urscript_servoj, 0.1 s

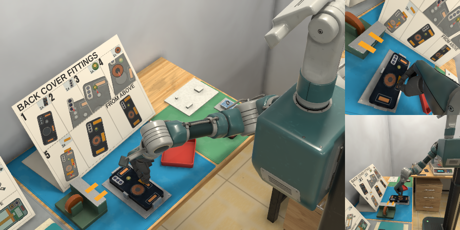R joints 40 2 -66 94 15 -103 74, 443 140 41, -24 1 -97, 96 -12 -24, 0, tips 15 39 124, 17 51 125, 6 44 68, -10 41 61, -21 40 55. Torso joints 735. Base. Camera -302 811 1294, 48 -52 -70, -74 -67 -1
servoj([0.6954, 0.0289, -1.1561, 1.6485, 0.2604, -1.8005, 1.2843])
rq_move(255)
set_thumb([0.015, 0.039, 0.124])
set_index([0.017, 0.051, 0.125])
set_middle([0.006, 0.044, 0.068])
set_ring([-0.010, 0.041, 0.061])
set_little([-0.021, 0.040, 0.055])
set_torso([0.735])
set_base([0.000, 0.000, 0.0000])

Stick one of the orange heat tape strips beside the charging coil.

servoj([0.6923, 0.0323, -1.1537, 1.6536, 0.2596, -1.8056, 1.2889])
set_thumb([0.015, 0.041, 0.123])
set_index([0.017, 0.046, 0.124])
set_middle([0.006, 0.044, 0.069])
set_base([0.000, 0.000, 0.0005])
